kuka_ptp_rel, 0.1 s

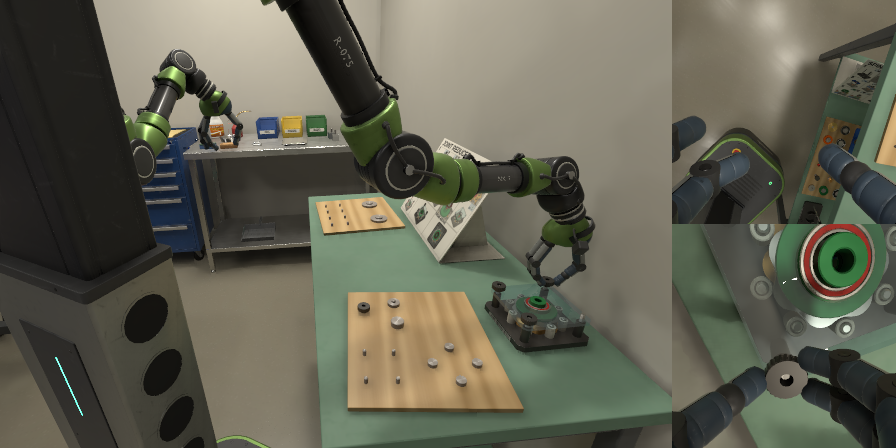R joints 47 21 64 -17 -56 -148, 447 -637 77, -3 11 -99, -29 95 11, 19, tips 0 -19 145, 12 17 146, -12 18 146. L joints 17 5 124 37 -97 127, 512 279 307, 18 3 -98, 66 -75 10, 57, tips 0 31 145, 12 -57 147, -12 -29 147. Torso joints 825. Base. Camera -345 -508 515, 82 40 -41, 42 -91 -3

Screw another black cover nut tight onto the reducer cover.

R: PTP_REL {A1 -0.54, A2 1.26, A3 -1.93, A4 -3.38, A5 -5.07, A6 11.32}
R: GRIP(4.5)
